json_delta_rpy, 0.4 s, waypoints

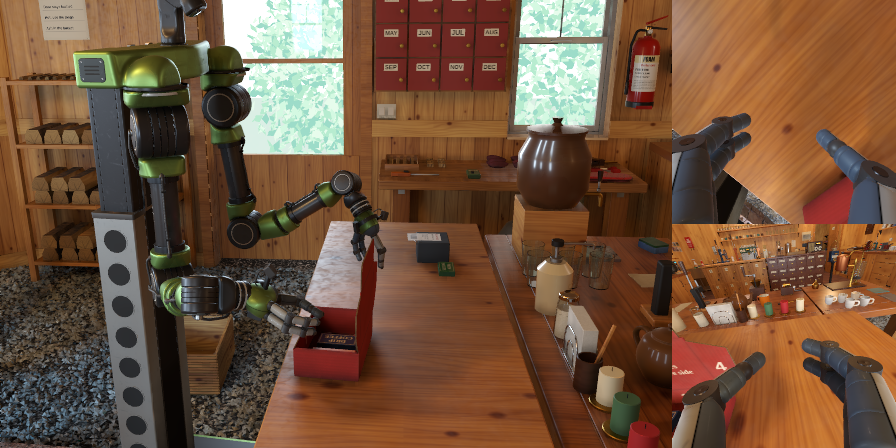R 477 -415 1050, 95 2 -31, 2 -100 -1, 40, tips 0 -29 145, 12 28 147, -12 28 146. L 506 206 954, 11 12 -99, 71 -70 0, 71, tips 0 45 145, 12 -44 147, -12 -44 147. Base. Camera 772 -1631 1650, -19 93 -30, 98 19 -1

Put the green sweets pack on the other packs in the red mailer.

{"right": {"position": {"x": -0.1, "y": 0.0, "z": 0.0}, "rotation": {"roll": 0.0, "pitch": -0.1, "yaw": 0.0}, "index": {"index_x": 0.0, "index_y": 0.3, "index_z": 0.1}, "middle": {"middle_x": 0.0, "middle_y": -0.2, "middle_z": 0.0}}, "left": {"position": {"x": 101.0, "y": 129.2, "z": 1.6}, "rotation": {"roll": 0.3, "pitch": -0.6, "yaw": 23.8}, "thumb": {"thumb_x": 0.0, "thumb_y": -0.1, "thumb_z": 0.0}, "index": {"index_x": 0.0, "index_y": -0.4, "index_z": 0.0}, "middle": {"middle_x": 0.0, "middle_y": -0.4, "middle_z": 0.0}}, "base": {"forward": 0.0, "left": 0.2, "turn_left": 0.0}}
